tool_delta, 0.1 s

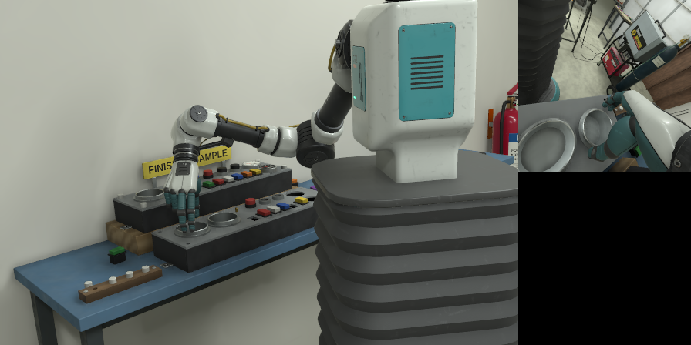R -185 443 1343, 0 100 0, -8 0 -100, 82, tips 15 -2 124, 24 95 125, 7 95 125, -10 41 63, -22 39 57. Base. Camera 535, -1 24 97, 100 6 0

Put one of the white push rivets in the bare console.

R491509480500500505493t500506500i500494500m500494500r500499503l500500501 B500500500
